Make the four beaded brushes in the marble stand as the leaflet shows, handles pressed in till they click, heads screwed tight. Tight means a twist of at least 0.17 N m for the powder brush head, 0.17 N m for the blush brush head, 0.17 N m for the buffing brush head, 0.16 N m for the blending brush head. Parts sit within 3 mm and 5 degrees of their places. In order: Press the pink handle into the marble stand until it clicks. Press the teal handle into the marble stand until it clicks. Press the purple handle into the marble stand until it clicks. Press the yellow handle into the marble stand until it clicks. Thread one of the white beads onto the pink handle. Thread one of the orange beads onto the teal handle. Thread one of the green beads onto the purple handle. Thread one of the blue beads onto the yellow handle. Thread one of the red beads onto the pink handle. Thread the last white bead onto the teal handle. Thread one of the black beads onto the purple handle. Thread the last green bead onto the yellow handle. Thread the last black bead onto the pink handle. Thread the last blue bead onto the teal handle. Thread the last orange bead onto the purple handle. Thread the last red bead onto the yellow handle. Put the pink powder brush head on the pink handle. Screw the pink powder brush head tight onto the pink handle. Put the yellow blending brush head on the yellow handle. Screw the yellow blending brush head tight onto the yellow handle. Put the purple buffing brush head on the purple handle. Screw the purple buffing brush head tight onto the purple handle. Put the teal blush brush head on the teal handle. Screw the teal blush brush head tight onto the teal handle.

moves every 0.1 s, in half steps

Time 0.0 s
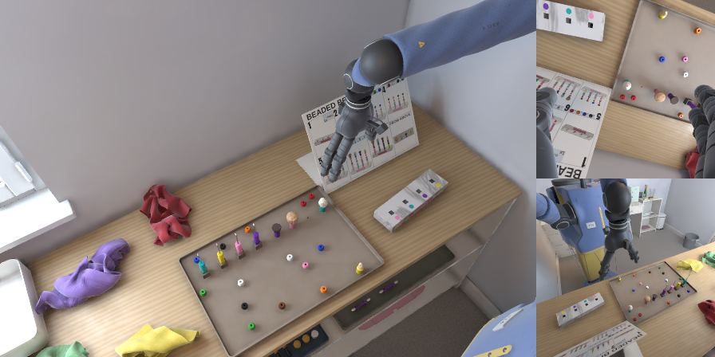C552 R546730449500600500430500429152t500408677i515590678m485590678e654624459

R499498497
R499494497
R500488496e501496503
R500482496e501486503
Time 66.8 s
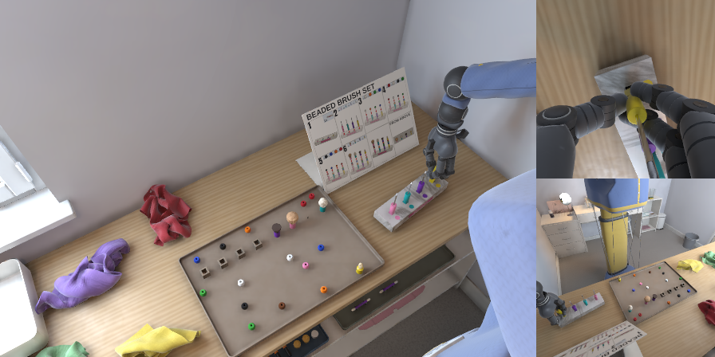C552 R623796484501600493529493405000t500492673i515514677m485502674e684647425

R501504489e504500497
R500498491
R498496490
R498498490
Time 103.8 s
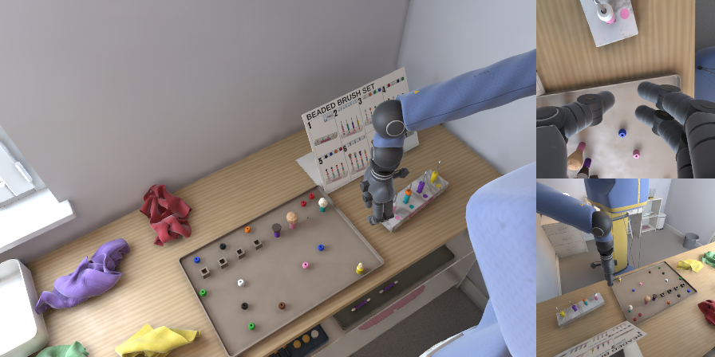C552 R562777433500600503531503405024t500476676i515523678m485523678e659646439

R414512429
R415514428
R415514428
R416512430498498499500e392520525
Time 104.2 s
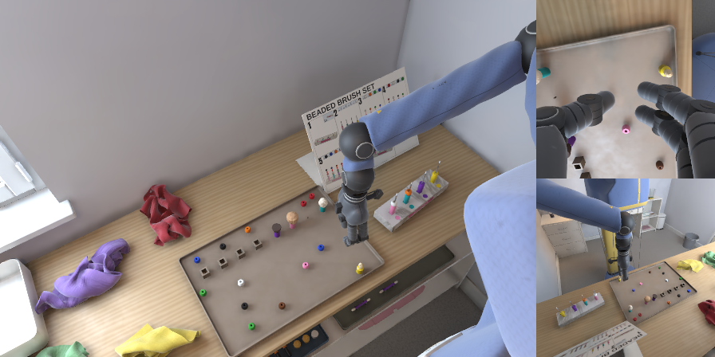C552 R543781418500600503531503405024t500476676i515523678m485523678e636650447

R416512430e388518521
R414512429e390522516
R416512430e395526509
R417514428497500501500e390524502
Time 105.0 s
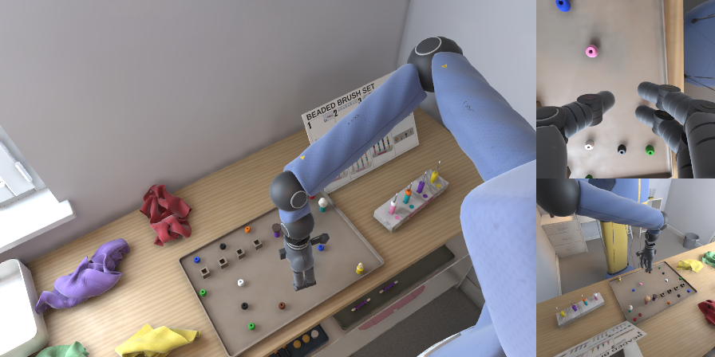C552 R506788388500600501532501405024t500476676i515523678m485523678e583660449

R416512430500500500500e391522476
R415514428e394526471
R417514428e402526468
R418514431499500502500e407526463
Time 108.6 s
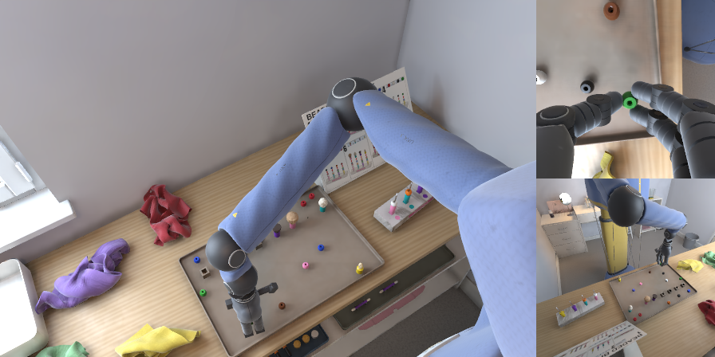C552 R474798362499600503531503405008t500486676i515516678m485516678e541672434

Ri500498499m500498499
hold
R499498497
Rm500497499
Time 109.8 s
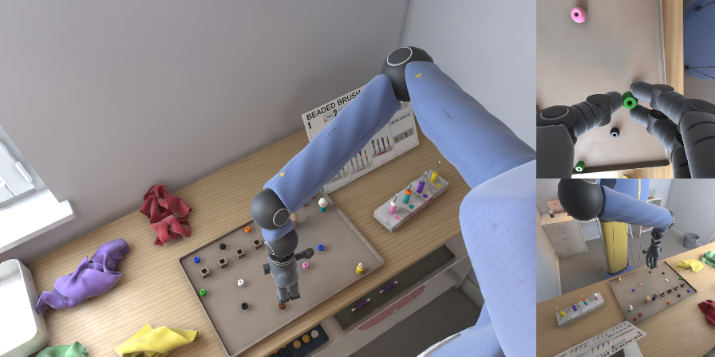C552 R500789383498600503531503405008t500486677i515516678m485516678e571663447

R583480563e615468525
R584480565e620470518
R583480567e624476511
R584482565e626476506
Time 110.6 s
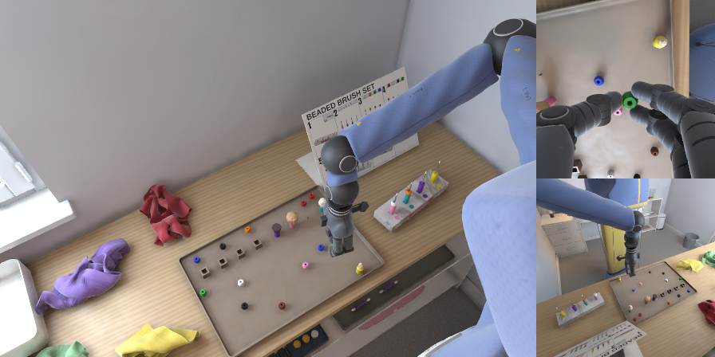C552 R537781413499600503532503405008t500486677i515516678m485516678e624651450

R584478565503500499500
R584480565e619478471
R584480565e612480466
R582480564e605482462
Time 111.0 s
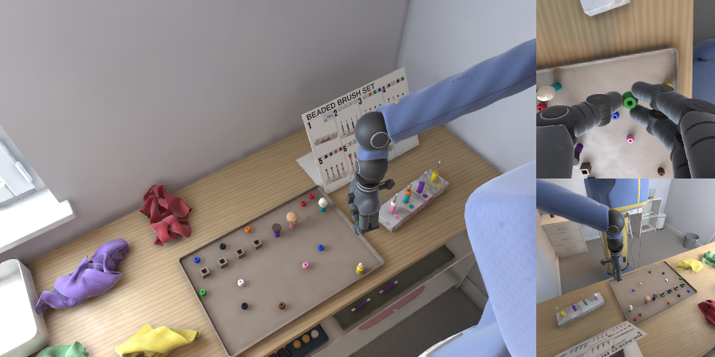C552 R556777428499600503532504405008t500486677i515516678m485516678e650646443

R582480564e602486459
R583478567e595488455
R584480565e592492453
R582480564e583494453
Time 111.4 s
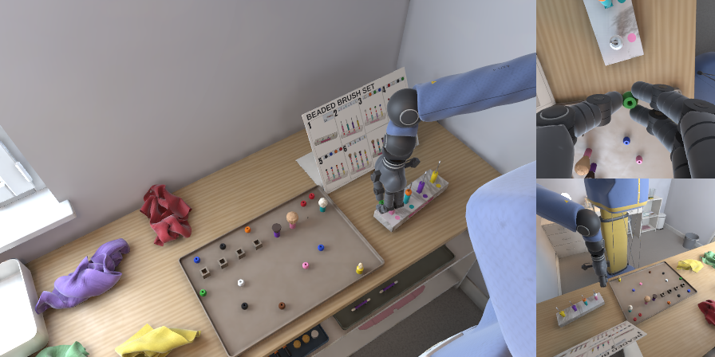C552 R574773442499600503532503405008t500486677i515516678m485516678e671644434

R582480564e576494454
R584478565e572496453
R582478564e564498455
R583480567i500497499m500496499e556498458
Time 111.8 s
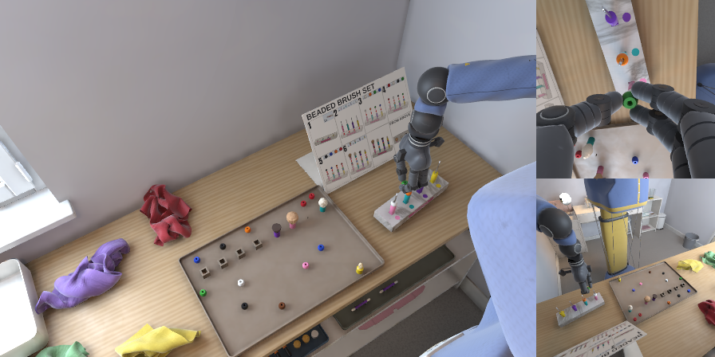C552 R593769457499600503532503405008t500486677i515516678m485516678e687642423

R581480566e550498462
R581480562
R567488550m500497499
R545504535
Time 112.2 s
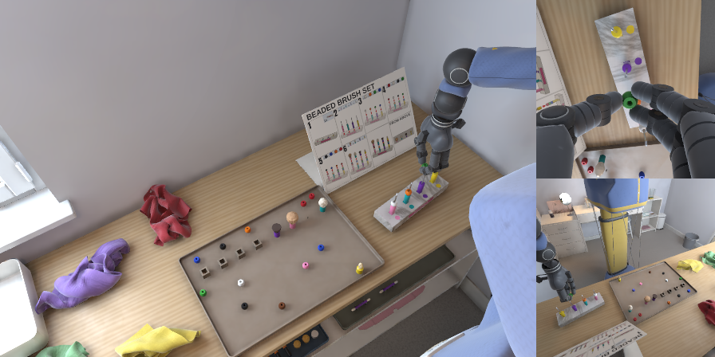C552 R609767470499600503531503405008t500485677i515516678m485516678e696642416

R526510519t500502499i500498499
R508504506
hold
Ri500498500
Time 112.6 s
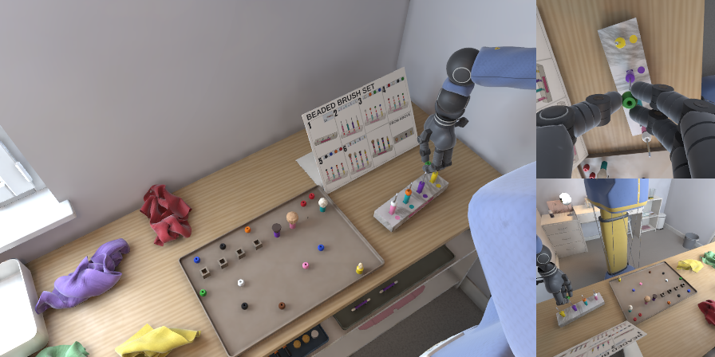C552 R611769472499600503531503405008t500485677i515515677m485516678e696643415

hold
R500506496
R500524496
R500530496
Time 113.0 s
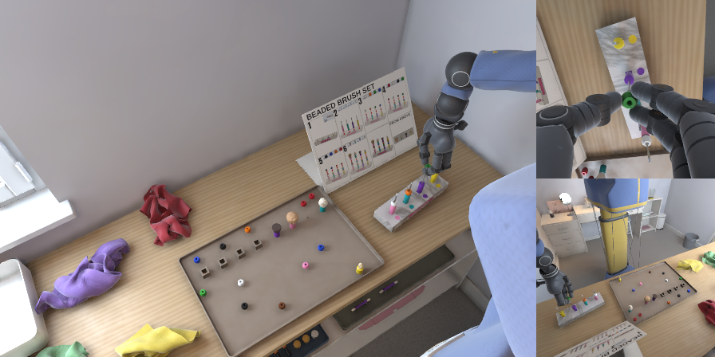C552 R611772472500600503531503405008t500485677i515515678m485516678e696643416

R499520497502500501500
R500514496
R500514496
R499522497
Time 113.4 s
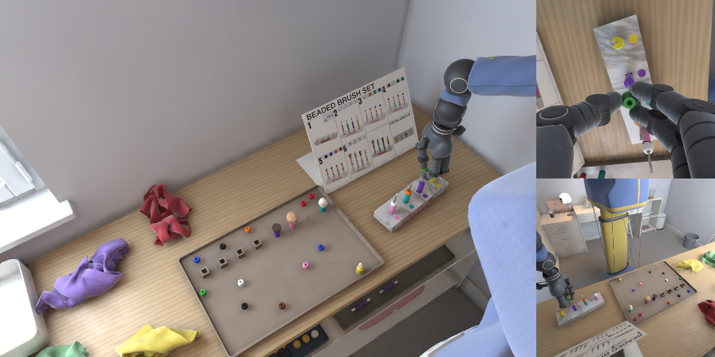C552 R611777472499600504531504405008t500485677i515515678m485516678e695644417

R499534497
R499542497
R499544497
R499538497t500504499i500498499
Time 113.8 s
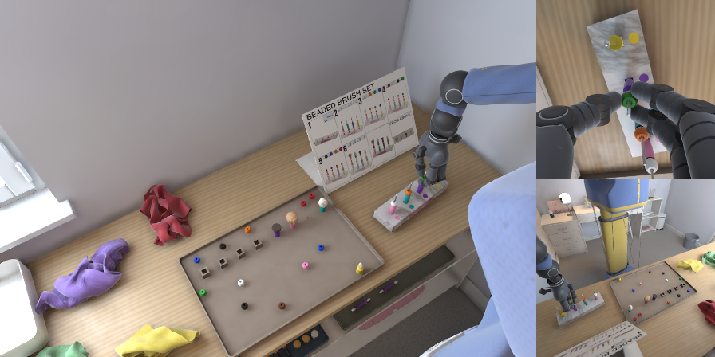C552 R611787472499600503532503405008t500485677i515515678m485515678e692645419

R500526496
R500514496
hold
Rm500497499
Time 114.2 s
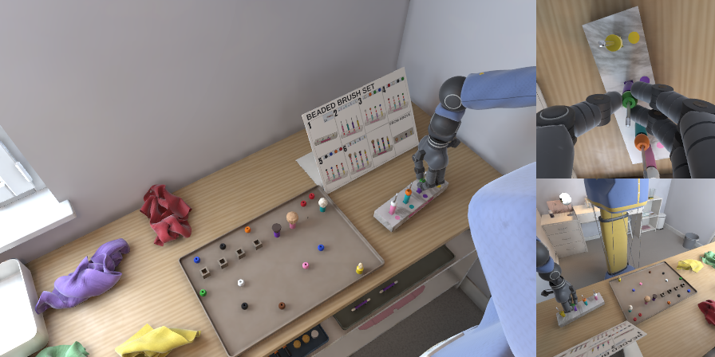C552 R611790472499600504531504405008t500485677i515515678m485515678e691646420

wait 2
Rt500502499m500499499
Rt500499500i500499500m500500501
Rt500498500i500502500m500502500
Rt500497500i500503500m500503500
Rt500496500i500505500m500504500
Rt500494500i500507500m500506500
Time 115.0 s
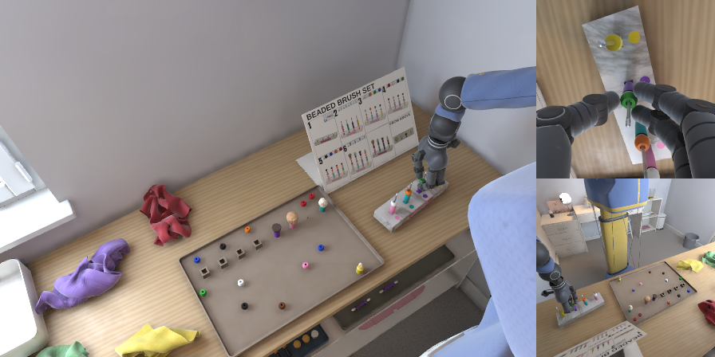C552 R611790472499600504532504405016t500481677i515519678m485519678e691646420

Ri500504500m500503500
hold
R501480498
R501452498
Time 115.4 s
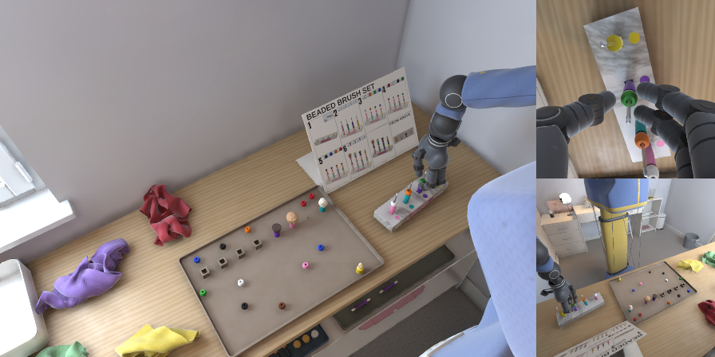C552 R611787472499600504532504405022t500477677i515522678m485521678e691646420

R499422497t500498500i500501501m500502501
R500402496
R484408488t500499500m500502500
R458436473498500499500e489488513
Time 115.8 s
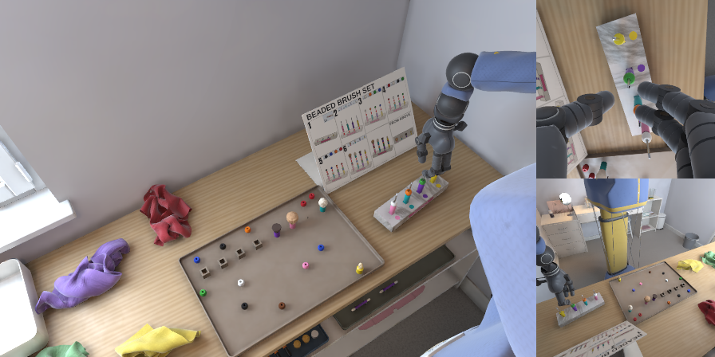C552 R609769470498600504531505405025t500475677i515523678m485523678e697643415

R431470460e466490533
R412498453e448496543
R408514446496500498500e438500550
R407516444e433500550
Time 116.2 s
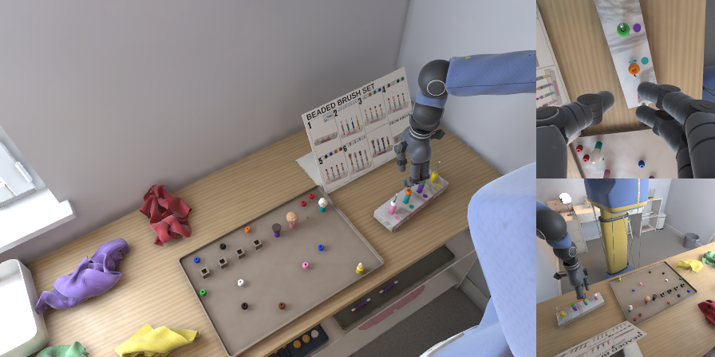C552 R590769460500600503531503405025t500475677i515523678m485523678e686642424

R408516442e433502547
R409516440
R407516444
R406516446497500501500
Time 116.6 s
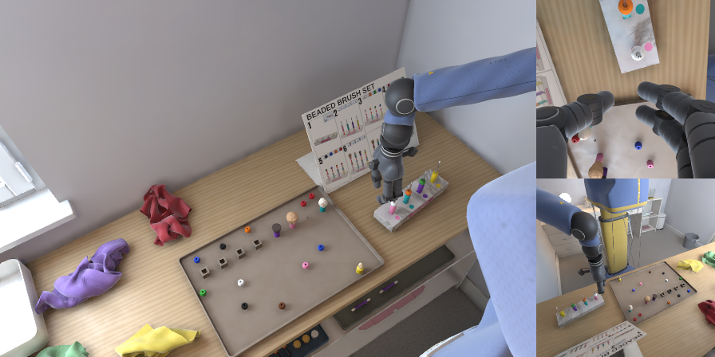C552 R572773450500600503531503405025t500475677i515523678m485523678e670643434

R406516446e410510543
R409516445e407506540
R409516445
R410516443497500501500
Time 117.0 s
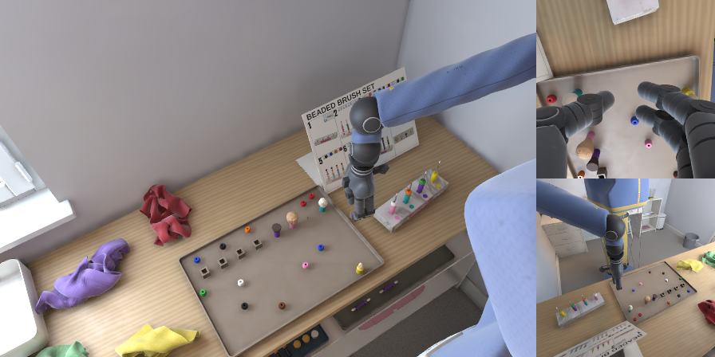C552 R549778437500600502531502405025t500475677i515523678m485523678e649645444

R409518445
R408520446e401518525
R419534452
R437554460498500499500
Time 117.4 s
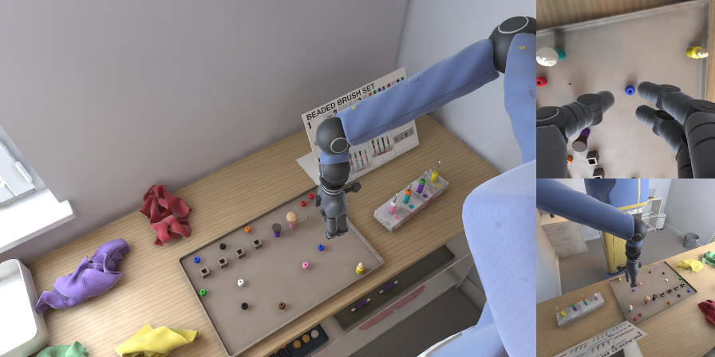C552 R531785427500600501531501405025t500475677i515523678m485523678e626649449

R459564471
R480558486
R495538496
R502514496
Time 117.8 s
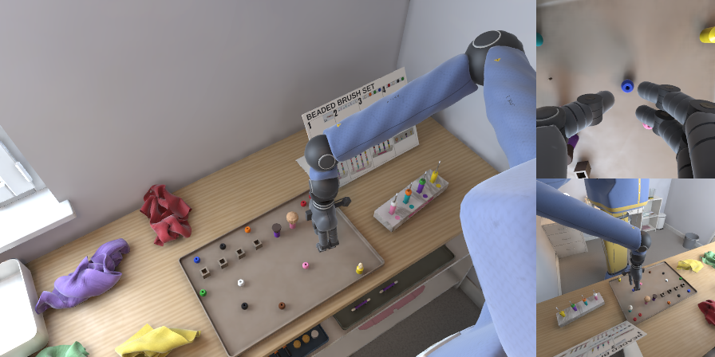C552 R527797424501600500531500405025t500475677i515523678m485523678e617658450

R499500497
hold
hold
hold
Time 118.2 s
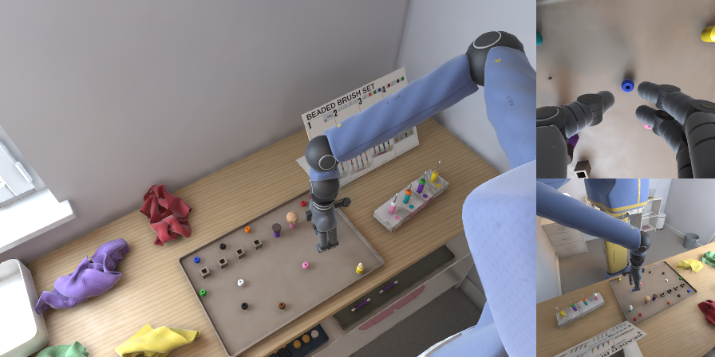C552 R526797424500600500531500405025t500475677i515523678m485523678e617658450

R501516498504500502500m500499500
R501534498505500503500
R502540496e495522497
R501536498504500502500e490518497
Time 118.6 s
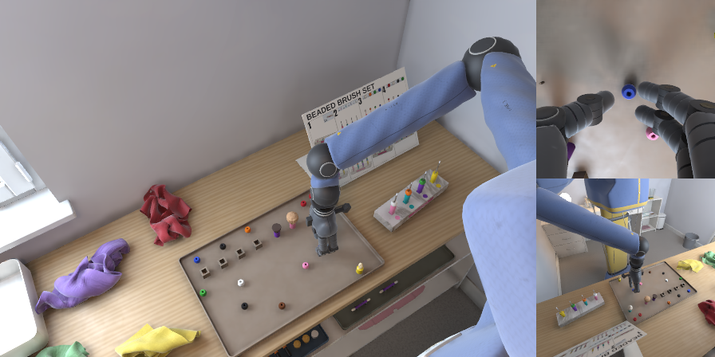C552 R526804424499600502531502405025t500475677i515523678m485523678e616661449

R501534498
R500528496
R500516496
hold
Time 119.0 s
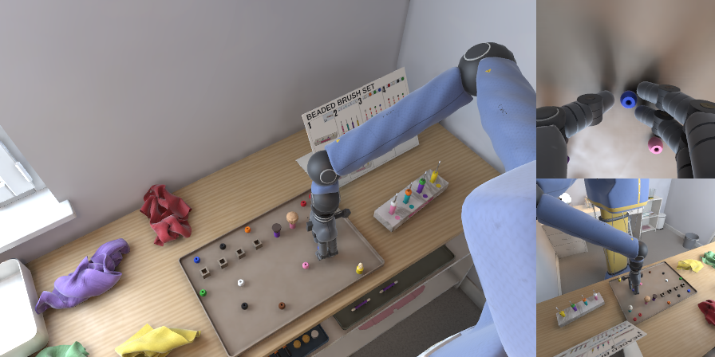C552 R527809424499600503531503405024t500475677i515522678m485522678e615664449

Rt500505500i500496500m500496500
Rt500506500i500495500m500495500
Rt500506500
Rt500506499i500496500m500496500
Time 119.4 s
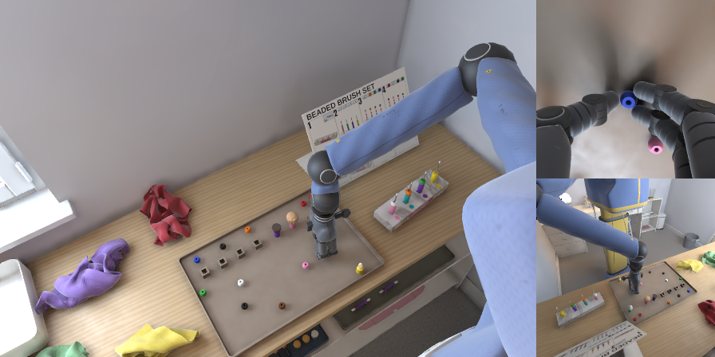C552 R527809424499600503531503405014t500482677i515518678m485518678e615665449

Rt500506499i500496500m500496500
Rt500505500m500496501
Rt500499500i500501500m500496500
Ri500501500m500495500
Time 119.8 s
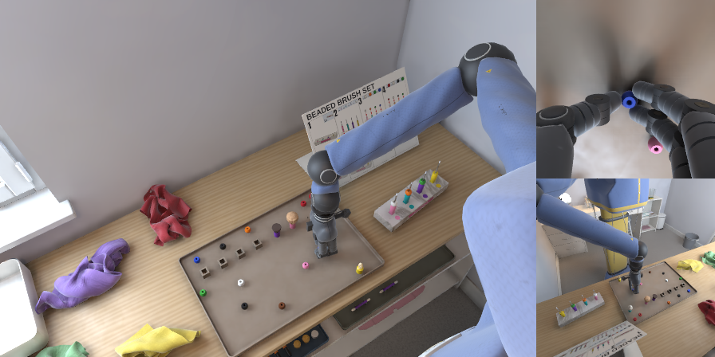C552 R527809424499600503531503405010t500484677i515517678m485515678e615665449

Rm500494500
hold
Rm500495500
Rt500502499m500499499
